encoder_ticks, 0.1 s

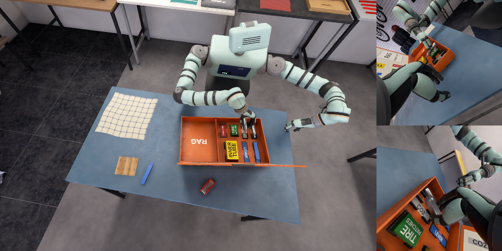R joints 103 35 -49 99 108 -88 6, 538 83 71, 30 2 -95, -13 99 -2, 16, tips 13 24 104, 18 53 106, 3 54 105. L joints 73 85 -24 93 158 -110 -14, 538 310 89, -1 0 -100, -11 99 0, 29, tips 12 -19 105, 18 -60 105, 3 -60 105. Torso joints 73. Base. Camera 1046 -153 879, -49 -6 -87, -16 99 2
3215,2444,1496,3170,3276,1044,2115,16,13,24,104,18,53,106,3,54,105,2883,3011,1771,3107,3847,791,1889,29,12,-19,105,18,-60,105,3,-60,105,73,0,0,2048

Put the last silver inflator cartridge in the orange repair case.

3190,2421,1482,3179,3229,1069,2117,1,15,43,98,17,39,101,4,49,103,2883,3011,1771,3107,3847,792,1890,29,12,-19,105,18,-60,105,3,-60,105,73,0,0,2048
